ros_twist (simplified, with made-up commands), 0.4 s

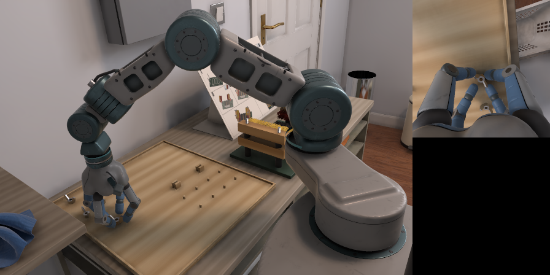R 577 156 32, 0 -1 -100, 88 48 0, 36, tips 0 -29 157, 23 0 156, 0 27 157, -23 0 156. Base. Camera -45 499 584, 58 -67 -47, -78 -62 -8

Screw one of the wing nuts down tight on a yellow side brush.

twist: {linear: {x: -0.023, y: -0.044, z: 0.119}, angular: {x: 0.02, y: 0.00, z: 0.04}}
gripper: {position: 0.021}
thumb: {thumb_x: 0.000, thumb_y: 0.002, thumb_z: 0.000}
index: {index_x: 0.000, index_y: 0.000, index_z: 0.000}
middle: {middle_x: 0.000, middle_y: 0.000, middle_z: 0.000}
ring: {ring_x: 0.000, ring_y: 0.000, ring_z: 0.000}
cmd_vel: {linear: {x: 0.000, y: 0.000}, angular: {z: 0.000}}
